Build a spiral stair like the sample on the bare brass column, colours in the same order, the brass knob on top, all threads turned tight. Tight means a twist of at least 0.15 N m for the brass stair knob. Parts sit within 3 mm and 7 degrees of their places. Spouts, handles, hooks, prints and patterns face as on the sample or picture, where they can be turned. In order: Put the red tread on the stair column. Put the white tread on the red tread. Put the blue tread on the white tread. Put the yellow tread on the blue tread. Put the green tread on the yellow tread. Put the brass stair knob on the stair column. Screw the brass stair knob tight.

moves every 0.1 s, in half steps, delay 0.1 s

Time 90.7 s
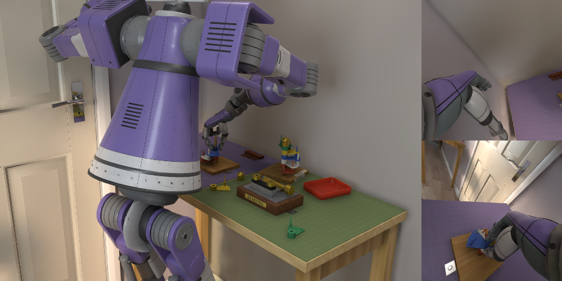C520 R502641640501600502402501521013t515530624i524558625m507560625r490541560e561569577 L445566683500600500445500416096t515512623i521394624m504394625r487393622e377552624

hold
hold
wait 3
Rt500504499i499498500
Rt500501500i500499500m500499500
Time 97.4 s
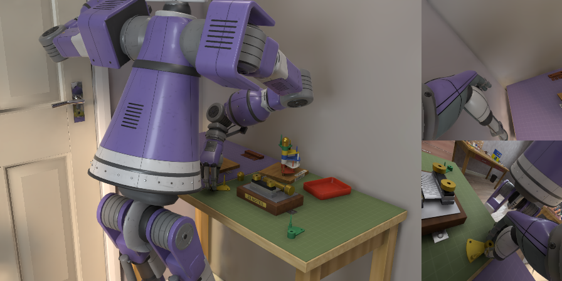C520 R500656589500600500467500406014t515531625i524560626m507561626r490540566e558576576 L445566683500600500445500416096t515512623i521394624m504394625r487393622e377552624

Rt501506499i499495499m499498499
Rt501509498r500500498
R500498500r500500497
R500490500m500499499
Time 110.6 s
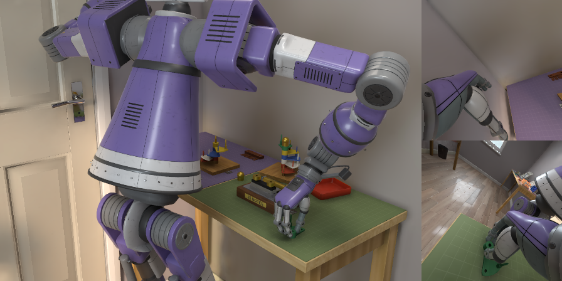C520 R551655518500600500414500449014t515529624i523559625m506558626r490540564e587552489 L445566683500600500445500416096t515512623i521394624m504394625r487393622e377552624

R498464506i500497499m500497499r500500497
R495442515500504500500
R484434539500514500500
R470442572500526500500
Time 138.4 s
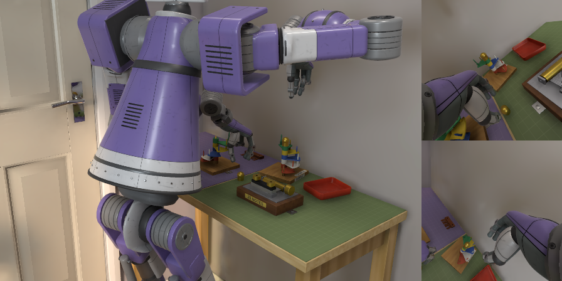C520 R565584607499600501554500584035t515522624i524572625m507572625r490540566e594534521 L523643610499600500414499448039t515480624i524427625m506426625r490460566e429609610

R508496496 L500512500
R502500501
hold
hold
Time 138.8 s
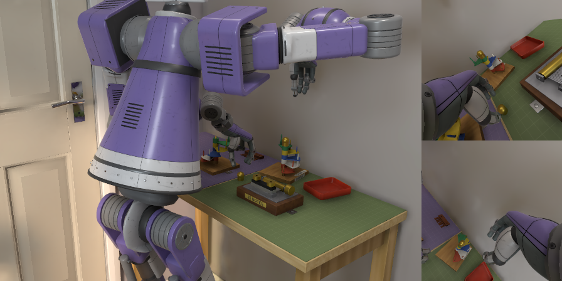C520 R566584606500600500555500584035t515522624i524572625m507572625r490540566e594533522 L523644610500600500414500448039t515480624i524427625m506426625r490460566e428609610

hold
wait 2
L500510500
L498522499
L498536499
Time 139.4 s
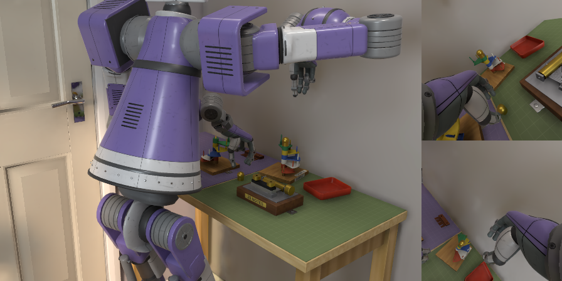C520 R566584606500600500555500584035t515522624i524572625m507572625r490540566e594533522 L523647610500600500414500448039t515480624i524427625m506426625r490460566e428610609

L498544499e491500495
L501540498
L500528500
L500516500500502500500
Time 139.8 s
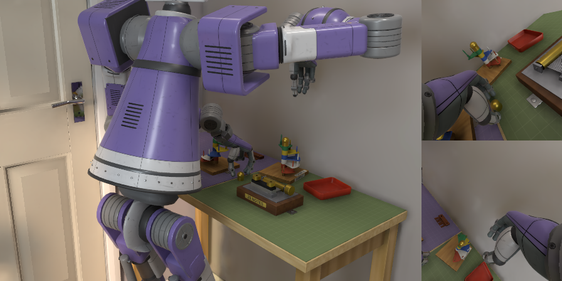C520 R566584607500600500555500584035t515522624i524572625m507572625r490540566e594533522 L522655610500600499414499448039t515480624i524427625m506426625r490460566e426610608

hold
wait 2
Lt500495500i500504500m500505500
hold
Li500504500m500505500
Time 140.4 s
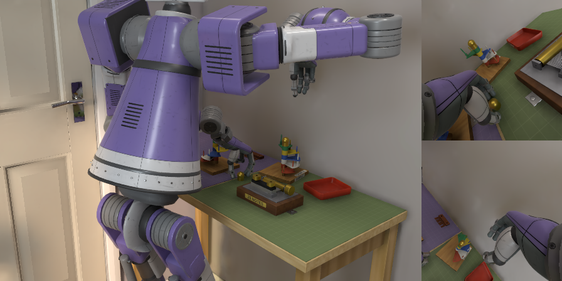C520 R566584606500600500555500584035t515522624i524572625m507572625r490540566e594533522 L523655610500600500414500449032t515477624i524429625m506430625r490460566e426610608

Lt500496500i500504500m500505500
Li500504500m500505500
Lt500497500i500504500m500505500
Lt500496500i500504500m500505500
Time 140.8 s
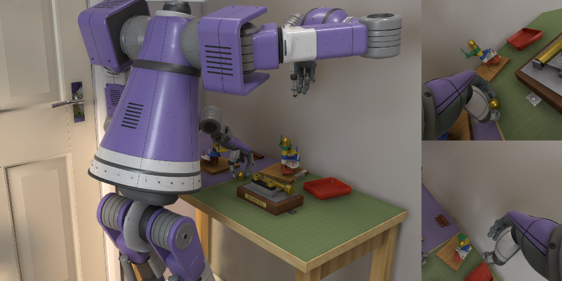C520 R566584606500600500555500584035t515522624i524572625m507572625r490540566e594533522 L523655610500600500414500449023t515473624i524434625m506436625r490460566e426610608

Li500504500m500505500
Lt500496500i500504500m500505500
Lt499500500i500501500m500501500
Lt500495499i500501500m500501499r500500499
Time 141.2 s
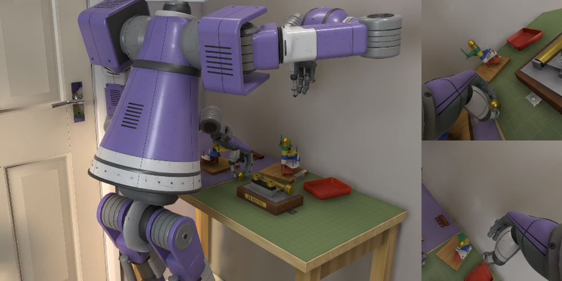C520 R566584606500600500555500584035t515522624i524572625m507572625r490540566e594533522 L523655610500600500414500449019t515472625i524437625m506439626r490460566e426610608

Lt501490497i499503499m500503498r500500497
Lt501487497i499504499m499505498
Lt501489497i499505498r500500497
L500494500t501489497i499506498m500507498r500500497
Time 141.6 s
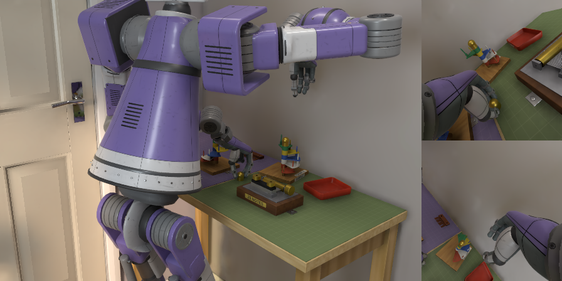C520 R566584606500600500555500584035t515522624i524572625m507572625r490540566e594533522 L523655610500600500414500449017t515470624i524437626m506439625r490460564e426610608

L500480500
L500456500500498500500r500500497
L500432500500496500500r500499497
L499410502500488500500
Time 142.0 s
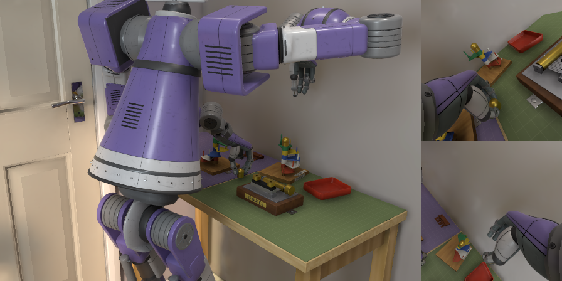C520 R566584606500600500555500584035t515522624i524572625m507572625r490540566e594533522 L522648610500600500414500448017t516470624i524437625m507439626r490460560e427609609

L498390506500476500500t500489497m499506497r500499497
L484392522500464500500e542496513
L463408550500452500500
L446438578499448502500r500499499
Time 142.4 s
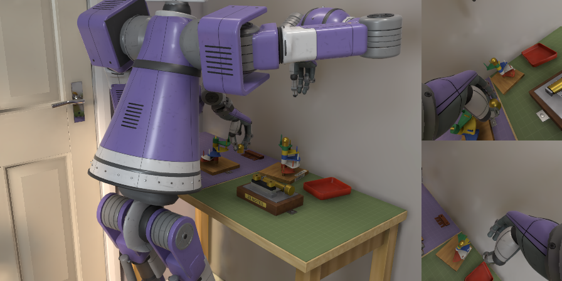C520 R566584606500600500555500584035t515522624i524572625m507572625r490540566e594534522 L520626614501600500427500432017t516470624i524437625m506440625r490459557e434609612

L434468595499446502500
L434492595502452501500
L439502587502458501500
L456512563502470501500
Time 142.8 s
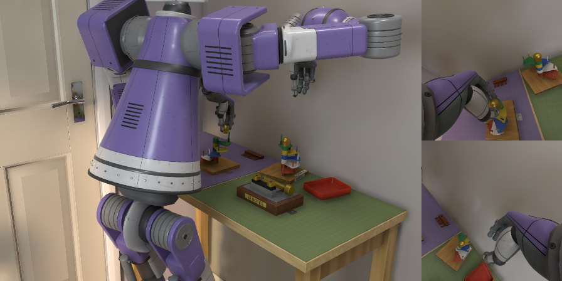C520 R566584606500600500555500584035t515522624i524572625m507572625r490540566e594533522 L505620636500600500461500408017t516470624i524437625m506440625r490458556e428607614

L478520532502486501500e478494501
L492520510500494500500e487496500
L497512501500498500500
hold
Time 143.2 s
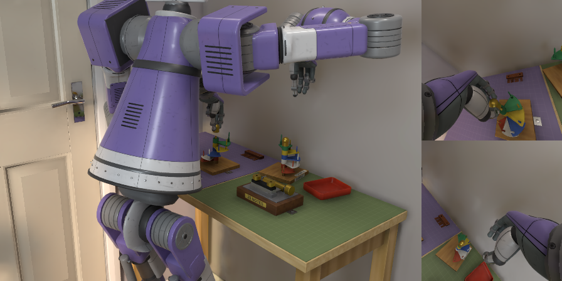C520 R566584606500600500555500584035t515522624i524572625m507572625r490540566e594533522 L502624640500600500467500406017t516470624i524437625m506440625r490458556e424607614

hold
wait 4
L500504500t500487496i499507498m500506497r500499499
L500510500t500486496m500507497
L499516502
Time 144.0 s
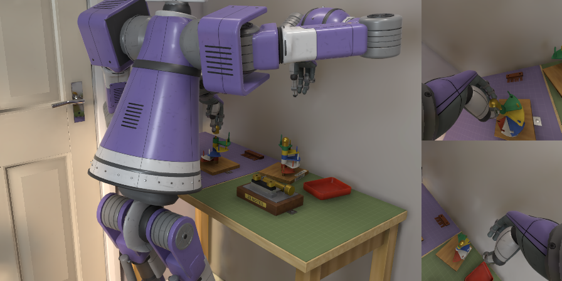C520 R566584606500600500555500584035t515522624i524572625m507572625r490540566e594533522 L502625640500600500467500406017t515470624i524437625m506440625r490457556e424607613

L499516502
L500516500
L500512500
L500506500500504500500
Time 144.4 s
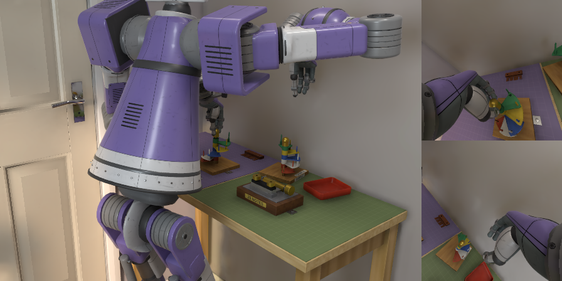C520 R566584606500600500555500584035t515522624i524572625m507572625r490540566e594533522 L502628640500600500467500406016t515470624i524438625m506440625r490457555e423607612

L499502502500510500500
L499502502500518500500
L500502500500530500500
L500502500500548500500
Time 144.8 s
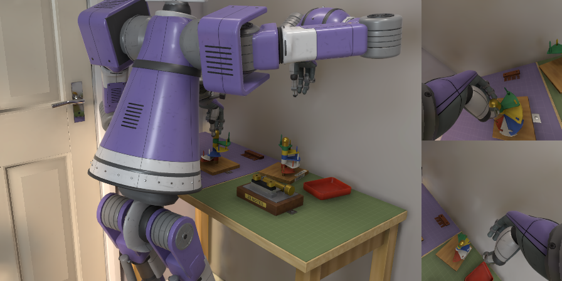C520 R566584606500600500555500584035t515522624i524572625m507572625r490540566e594533522 L502628640500600500454500411016t515470624i524438625m506440625r490457555e419605614

L500502500499568502500
L500502500499582502500
L500502500498594499500
L498502499498600499500
